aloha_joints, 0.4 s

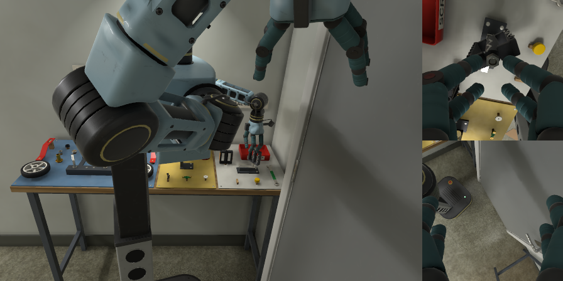R joints 71 145 -19 102 -24 115 -135, 140 -398 658, 43 29 -86, 71 -70 12, 112, tips 19 -66 131, 19 66 131, -19 66 131, -19 -66 131. L joints 54 56 -72 103 -112 82 -46, 448 252 136, 0 0 -100, -2 -100 0, 20, tips 18 18 131, 19 -18 132, -19 -18 131, -19 19 131. Torso joints 843. Base. Camera -113 -715 731, 31 83 -46, 95 -32 6
[0.938, 0.973, -1.255, 1.793, -1.954, 1.430, -0.798, 0.18, 0.018, 0.018, 0.131, 0.019, -0.018, 0.132, -0.019, -0.018, 0.131, -0.019, 0.019, 0.131, 1.237, 2.529, -0.326, 1.775, -0.415, 2.011, -2.349, 1.00, 0.019, -0.066, 0.131, 0.019, 0.066, 0.131, -0.019, 0.066, 0.131, -0.019, -0.066, 0.131, 0.843, 0.000, 0.000, 0.000]

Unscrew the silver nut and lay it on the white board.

[1.012, 0.989, -1.328, 1.732, -1.902, 1.394, -1.997, 0.18, 0.018, 0.018, 0.131, 0.019, -0.018, 0.132, -0.019, -0.018, 0.131, -0.019, 0.018, 0.131, 1.237, 2.529, -0.326, 1.775, -0.415, 2.011, -2.349, 1.00, 0.019, -0.066, 0.131, 0.019, 0.066, 0.131, -0.019, 0.066, 0.131, -0.019, -0.066, 0.131, 0.843, 0.000, 0.000, 0.000]
